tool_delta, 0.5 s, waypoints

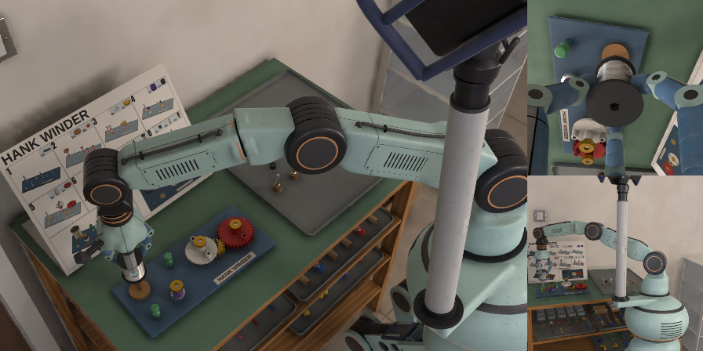R -258 1032 661, 0 100 0, -35 1 94, 35, tips 0 -26 147, 22 12 146, -22 13 146. Base. Camera 1162, 0 76 65, 100 0 0

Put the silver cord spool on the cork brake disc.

R500500525500500500486t500511496i487491494m513492495
